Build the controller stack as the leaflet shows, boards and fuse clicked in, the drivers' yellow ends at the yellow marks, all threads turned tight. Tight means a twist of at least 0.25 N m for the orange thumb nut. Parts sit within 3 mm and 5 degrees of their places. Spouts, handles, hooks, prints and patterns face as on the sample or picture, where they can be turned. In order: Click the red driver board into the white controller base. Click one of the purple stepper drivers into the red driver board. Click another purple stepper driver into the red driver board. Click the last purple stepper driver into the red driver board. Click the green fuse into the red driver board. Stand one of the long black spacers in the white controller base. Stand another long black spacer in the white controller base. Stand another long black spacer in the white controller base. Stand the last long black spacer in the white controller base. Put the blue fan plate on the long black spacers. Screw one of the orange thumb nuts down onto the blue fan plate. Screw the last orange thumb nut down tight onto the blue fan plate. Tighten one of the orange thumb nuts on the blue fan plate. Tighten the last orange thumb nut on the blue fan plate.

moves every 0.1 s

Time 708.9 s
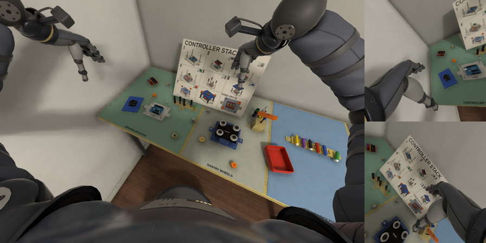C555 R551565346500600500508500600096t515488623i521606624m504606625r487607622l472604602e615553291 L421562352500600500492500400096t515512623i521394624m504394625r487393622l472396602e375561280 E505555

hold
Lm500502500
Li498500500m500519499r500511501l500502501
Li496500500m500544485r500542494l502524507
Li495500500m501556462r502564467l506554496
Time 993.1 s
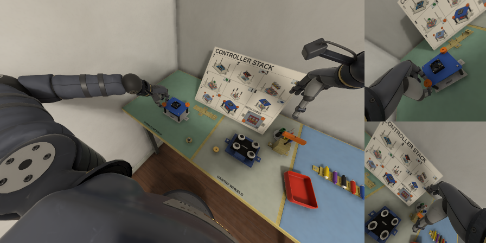C553 R591566319500600500545500589096t515488623i521606624m504606625r487607622l472604602e630553244 L477615365506600507438509422012t515473624i515435626m507457574r490460566l478461559e388551309 E527553

L500501500500505500500t500497500i500499500
L500501500500509500500t500497501i500499500
L499500501500515500500t500496500
L499500501500521500500t500487496i502516495m500500499r500499499l501499499
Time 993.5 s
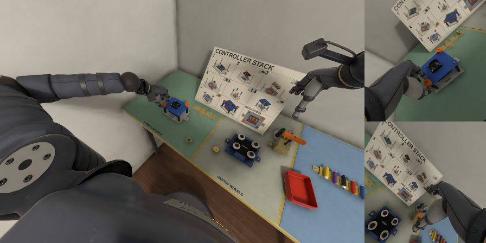C553 R591566319500600500545500589096t515488623i521606624m504606625r487607622l472604602e630553244 L477615365506600506428509431010t516471625i515434626m507457574r490460566l478461559e387551309 E527553

L499500502500523500500t502473489i505531487m500500497r500500497l501499498
L500499502500522500500t503463481i508541478l501500497
L500499501500514500500t502466484i507537481m500500497r500500497l501500497
L501499499500506500500t501472488i505531486m500500497r500500497
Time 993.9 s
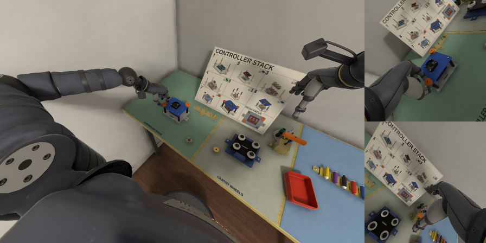C553 R591566319500600500545500589096t515488623i521606624m504606625r487607622l472604602e630553243 L476615366508600504412509454006t518468624i515437625m507457571r490460563l479461556e388551309 E527553

Lt501469486i507534483m500500497r500500497l500500498
Lt501465483i507537480m500500497r500500497l500500498
Lt502464481i508539478m500500497l500500498
Lm500500497r500499497l500499498
Lt501464482m500500497l500499498
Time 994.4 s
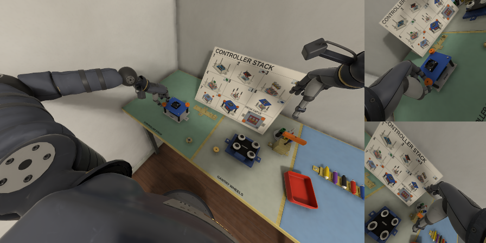C553 R591566319500600500545500589096t515488623i521606624m504606625r487607622l472604602e630553244 L476615366508600504411508455006t518468623i515437625m507456567r490460559l479460554e388551309 E527553

Lm500500497r500499498l500499498
L502499498500502500500
L502498498500510500500m500499498r500499499l500499499
L503498497501518500500
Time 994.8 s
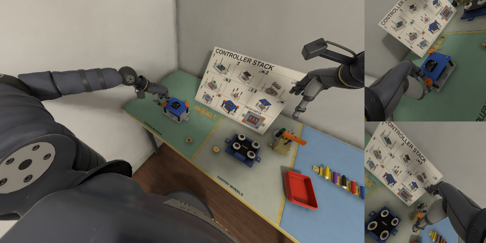C553 R591566319500600500545500589096t515488623i521606624m504606625r487607622l472604602e630553243 L476615366508600503409508459006t518468624i515437625m507456564r490459557l478459552e388551310 E527553

L504498497501515499500
Lt499464482r499499499
hold
hold
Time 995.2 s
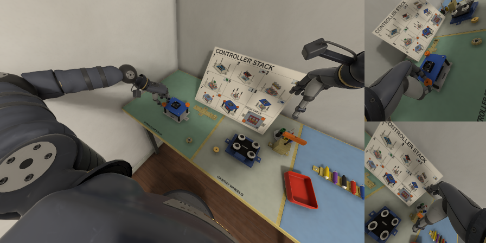C553 R591566319500600500545500589096t515488623i521606624m504606625r487607622l472604602e630553243 L477615366509600503405509471007t519468624i515437625m507455563r490458556l478459551e389551311 E527553

hold
L503498498500510500500
L503498498500518500500
L503498498500515500500t498464482i508540478r500499499
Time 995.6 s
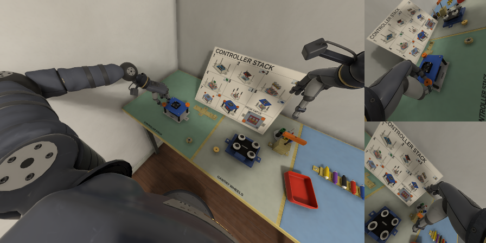C553 R591566319500600500545500589096t515488623i521606624m504606625r487607622l472604602e630553243 L477615366509600502401509486007t520468624i515438625m507455563r490458556l478459551e391552313 E527553

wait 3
Lt495464482
hold
hold
L501499499500500500500
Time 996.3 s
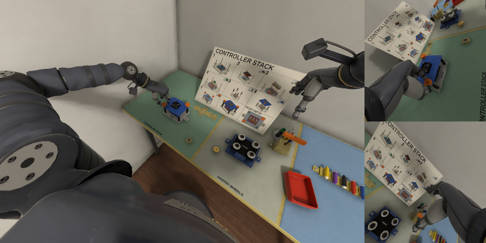C553 R591566319500600500545500589096t515488623i521606624m504606625r487607622l472604602e630553243 L477615366509600502401509488007t520468624i515438625m507455563r490457556l478459551e391552313 E527553

hold
L501499499t494464482i508540477
hold
L500500500500500500500
hold
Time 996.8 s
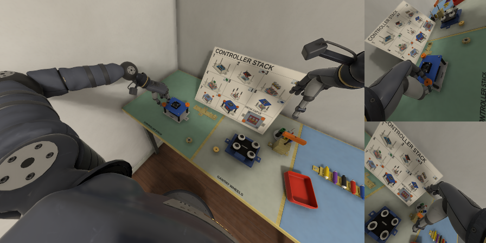C553 R591566319500600500545500589096t515488623i521606624m504606625r487607622l472604602e630553244 L477615366509600502401509487007t520468624i515438625m507455563r490457556l478459551e391552313 E527553

Lt493464482
hold
Lt494474489i506530486
Lt498492498i502509498
Lt500501500i500499500
Lt500502500i500498500
Lt499503500i500497500
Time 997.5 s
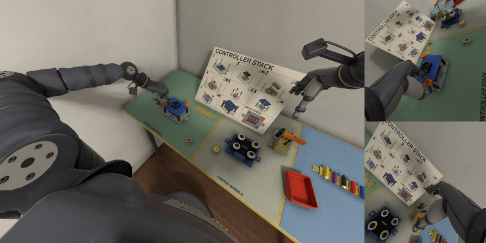C553 R591566319500600500545500589096t515488623i521606624m504606625r487607622l472604602e630553244 L477615366509600502401509487010t521470624i515436626m507455563r490457556l478459551e391552314 E527553

Lt499505500i500496500m500500501r500500501
Lt496508500i500492500m500501505r500501502l500501504
Lt496506500i500495500m500502507r500502506l500501503
Lt496503500m499501507r500501504l501502506
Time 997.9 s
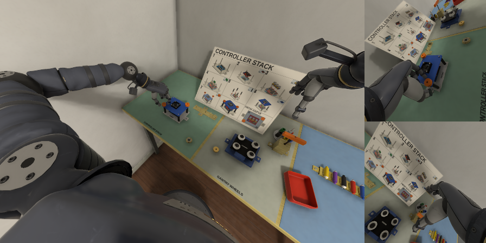C553 R591566319500600500545500589096t515488623i521606624m504606625r487607622l472604602e630553244 L477615366509600502401509487020t518477624i515429625m507457567r490458558l478459554e391552314 E527553

Lm499500506r500503504l501501504
Lt498500500r500502504l500500503
Ll500500502
Lm500499502
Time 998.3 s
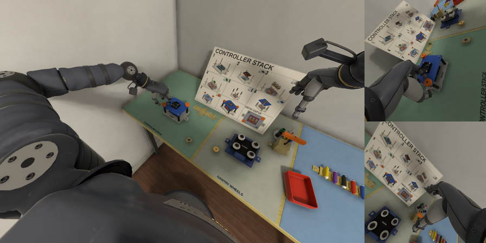C553 R591566319500600500545500589096t515488623i521606624m504606625r487607622l472604602e630553244 L477615366509600502401509487021t515478624i515428626m506457573r490461564l478460558e391552314 E527553

Lr500499501
Lr500499501l501500501
Lr500499501
Lr500499501
hold
Lr500500501
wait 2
L502498499500500502500t500496500i500505500
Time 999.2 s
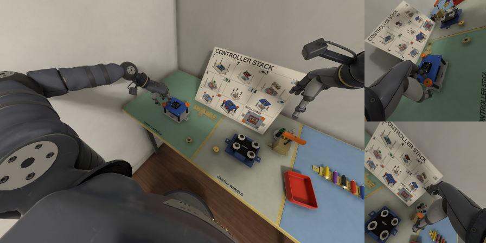C553 R591566319500600500545500589096t515488623i521606624m504606625r487607622l472604602e630553244 L477615366509600502401509487021t515478624i515428626m506456574r490460566l479460559e391552314 E527553

L503497499499501503500
L502498499499501501500i500506500
L500499500500500498500t500497501i500506500
L499500499501501497500t500497501i500506500
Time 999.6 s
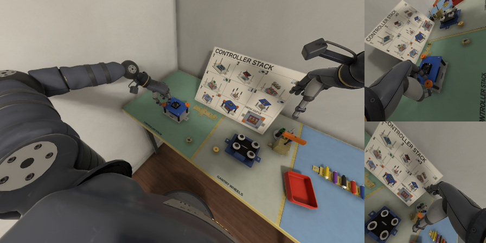C553 R591566319500600500545500589096t515488623i521606624m504606625r487607622l472604602e630553244 L477614366508600501401508488014t515474624i515434626m506456574r490460566l479460559e391552314 E527553

L500500499500502499500t500496500i500506500
L501501500500505500500t500499500
L501501500500509500500t501486496i502514495m500500499r500500499l500500499
L500501500500517500500t503472490i505525489m500500497r500500497l500500497
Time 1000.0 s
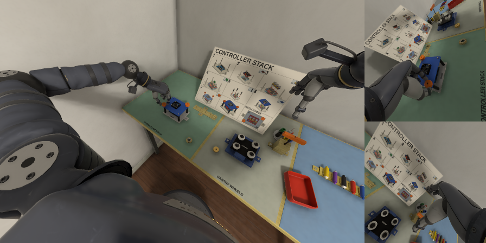C553 R591566319500600500545500589096t515488623i521606624m504606625r487607622l472604602e630553244 L478615366509600501401509495011t515473625i515438626m506456574r490460566l479460559e392552315 E527553

L500500499500524500500t504461483i507535481
L500499499500527500500m500500497r500500497
L500499499500525500500t502469488i506529486m500500497r500500497l501499498
L500499498499516500500t500471488m500500497l501499498
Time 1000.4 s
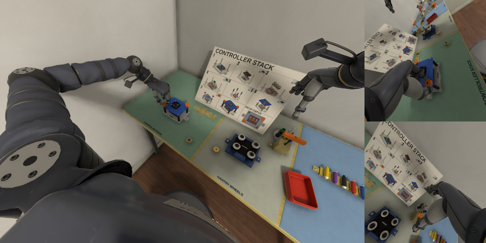C553 R591566318500600500545500589096t515488623i521606624m504606625r487607622l472604602e630553243 L477615365509600498405509530008t519470624i515439625m506456571r490460562l479460556e399553321 E527553

Lt498467486i506532484m500500497r500500497l501499498
L500499498500501500500t498464483i507536481m500500497r500500497l500500498
Lt498461481i508539478m500500497l500500498
Lm500500497r500499497l500500498
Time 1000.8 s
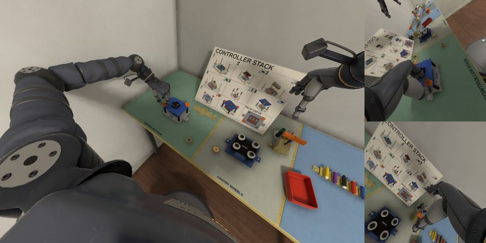C553 R591566319500600500545500589096t515488623i521606624m504606625r487607622l472604602e630553243 L478615366509600497407509535008t520470624i515439625m506455567r490460559l479459553e400554322 E527553

Li508539477m500500497l500499498
Lm500500497
hold
Lt497462481r499499499l500499499
L500500497
L500500496
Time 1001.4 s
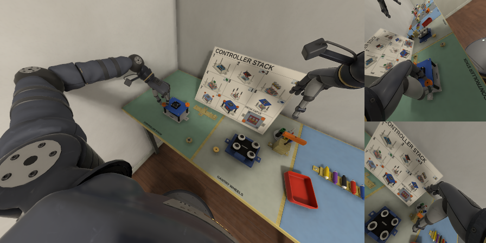C553 R591566319500600500545500589096t515488623i521606624m504606625r487607622l472604602e630553243 L477615366509600497407509535008t520470624i515439625m506455563r490459556l478458551e400554322 E527553

Lt496462481r500498499
hold
hold
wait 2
L500499496500509500500
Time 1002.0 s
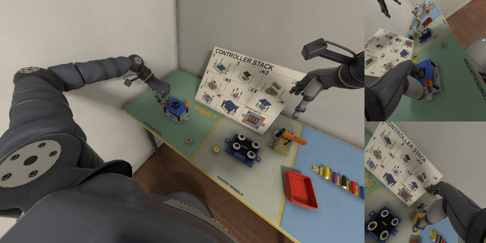C553 R591566319500600500545500589096t515488623i521606624m504606625r487607622l472604602e630553243 L477615365509600497407509535008t519470624i515439625m506455563r490457555l478458551e400554322 E527553

L499499496500515500500
L500500497499512500500e509499507
Lt495462481i508540476m500499499
L501499499
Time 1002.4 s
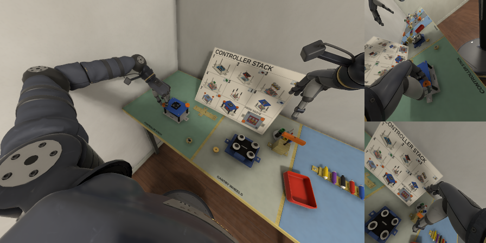C553 R591567319500600500545500589096t515488623i521606624m504606625r487607622l472604602e630554244 L477616365508600495413510548007t516469624i516439625m506455563r490457555l478458551e403555325 E527553

hold
hold
hold
L502499501501500500500
hold
